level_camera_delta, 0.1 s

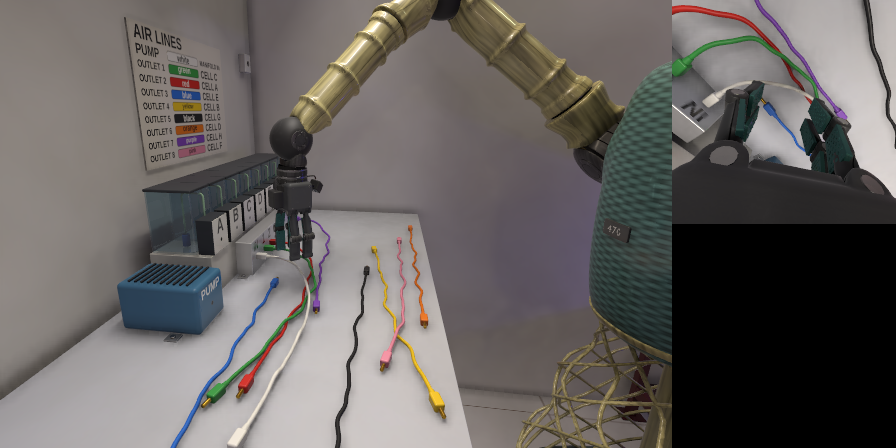R -91 287 777, -1 100 0, 53 1 -85, 60. Base. Camera 379, 0 29 96, 100 -1 0

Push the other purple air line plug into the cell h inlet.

R514503479500467500500
